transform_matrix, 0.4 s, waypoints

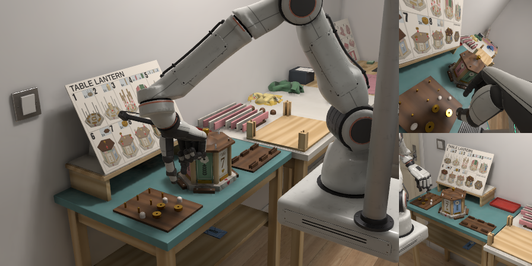R 483 224 128, 0 -1 -100, 20 -98 1, 21, tips 22 37 177, 22 96 178, 9 62 105, -14 57 94, -31 55 84. Base. Camera -338 1160 720, 58 -73 -35, -79 -61 -3
matrix: 0.980 0.197 0.005 0.483 0.197 -0.980 -0.007 0.224 0.003 0.008 -1.000 0.128; gripper: 0.021; thumb: 0.022 0.037 0.177; index: 0.022 0.096 0.178; middle: 0.009 0.062 0.105; ring: -0.014 0.057 0.094; little: -0.031 0.055 0.084
base: 0.000 0.000 0.000

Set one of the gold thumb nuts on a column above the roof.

matrix: 0.985 0.172 0.004 0.479 0.172 -0.985 0.004 0.237 0.005 -0.003 -1.000 0.052; thumb: 0.022 0.037 0.176; middle: 0.008 0.062 0.106; little: -0.030 0.056 0.084
